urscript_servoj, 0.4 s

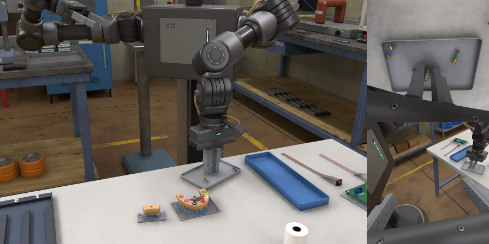R joints 76 64 -26 122 -65 51 -97, 378 -227 340, -8 90 -42, 99 13 10, 110. L joints 107 14 -129 72 -61 26 -166, 633 209 16, 0 0 -100, 71 -71 0, 13. Torso joints 606. Camera 1464 377 480, -89 -26 -37, -28 96 0
servoj([1.3205, 1.1122, -0.4589, 2.1367, -1.1353, 0.8893, -1.6941]) # right
rq_move(0) # right
servoj([1.8662, 0.2392, -2.2541, 1.2559, -1.0646, 0.4516, -2.8927]) # left
rq_move(226) # left
set_torso([0.606])

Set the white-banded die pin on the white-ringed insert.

servoj([1.8668, 0.2404, -2.2549, 1.2568, -1.0648, 0.4518, -2.8937]) # left
rq_move(245) # left
